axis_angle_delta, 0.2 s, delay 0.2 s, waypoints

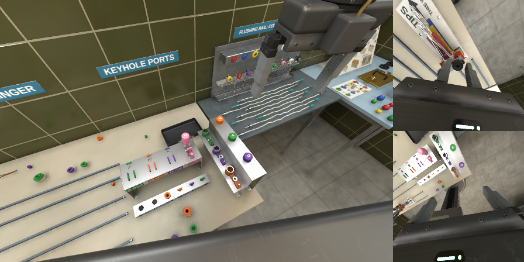R 327 -206 523, 0 0 -100, 0 -100 0, 110. L 39 567 103, 0 1 -100, -86 51 0, 33. Base. Camera 124 -10 689, 61 -9 -79, -14 -99 0

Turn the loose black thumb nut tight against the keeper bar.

right position: 0.0 0.0 0.0
left position: 0.1 0.0 0.0; rotation: -0.01 -0.07 1.00 6.3; gripper: 1.9
base: 0.0 0.0 0.0
